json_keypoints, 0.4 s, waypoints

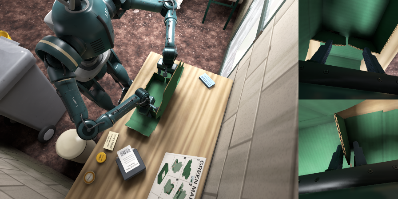R 434 -131 822, 24 2 -97, 1 -100 -2, 24. L 422 117 885, -1 0 -100, -100 1 1, 73. Base. Camera 586 -478 1783, -19 40 -90, 91 42 0
{"right": {"points": [405.7, -133.0, 938.1, 434.1, -108.8, 822.0, 434.5, -152.7, 821.2]}, "left": {"points": [422.6, 116.5, 1004.5, 375.2, 117.4, 884.9, 468.0, 116.1, 884.1]}, "base": [0.0, 0.0, 0.000]}

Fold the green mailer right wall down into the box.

{"right": {"points": [401.4, -139.6, 1013.8, 424.9, -111.1, 897.5, 425.0, -154.9, 895.1]}, "left": {"points": [421.0, 116.7, 995.7, 372.3, 117.6, 877.1, 462.6, 116.9, 874.5]}, "base": [-0.1, 0.0, 0.000]}
